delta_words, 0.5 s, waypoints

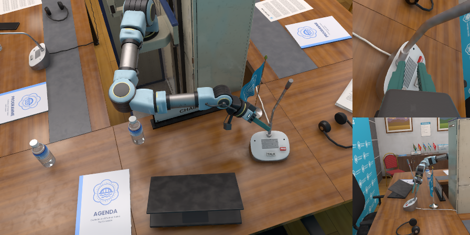R 287 1012 699, 73 68 -10, 31 -46 -84, 19. Camera 1893, -5 80 60, 100 7 0

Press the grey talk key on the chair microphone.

R right 3 down 22 near 59 tipaway 11 cw 14 tipleft 12 close 18
